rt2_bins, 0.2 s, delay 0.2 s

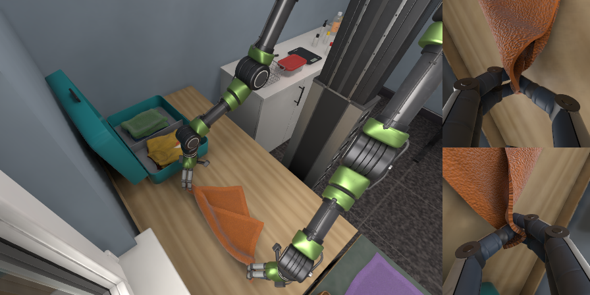R 593 -155 77, 45 46 -77, 55 54 64, 0, tips 0 -5 144, 12 1 147, -12 2 146. L 593 258 52, 45 -46 -77, -54 54 -64, 0, tips 0 5 142, 12 -6 144, -12 -5 144. Base. Camera 805 310 942, -41 -49 -77, -79 61 3

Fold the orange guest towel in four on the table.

0 128 128 128 128 128 128 255 128 128 128 128 128 128 128 128 128 128 128 128 128 128 128 242 128 139 132 128 120 131 128 119 131 128 128 128
